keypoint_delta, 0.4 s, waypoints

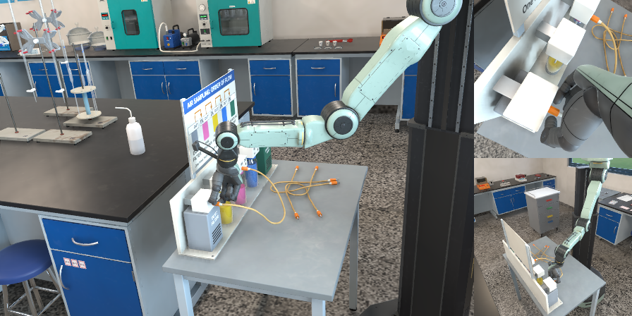R -131 732 1323, -35 86 -36, 31 47 82, 16, tips 22 32 129, 23 80 130, 8 53 83, -13 51 73. Base. Camera 895, -3 39 92, 100 9 0

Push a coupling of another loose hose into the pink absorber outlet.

R532463525511500494503496488t500501499i500500500m500499506r500497506 B500500500
